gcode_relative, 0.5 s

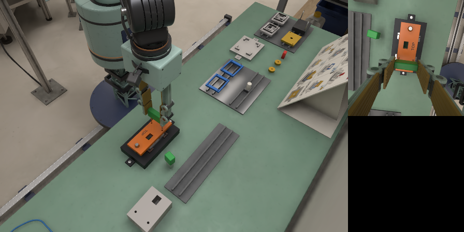R 626 -377 1027, 0 0 -100, -100 -1 0, 54. Camera 971 -724 1676, -37 46 -81, 77 63 1

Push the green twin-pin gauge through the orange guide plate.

G91 G1 X0.1 Y-0.3 Z-8.8 A0.0 B0.0 C0.0 S44.5
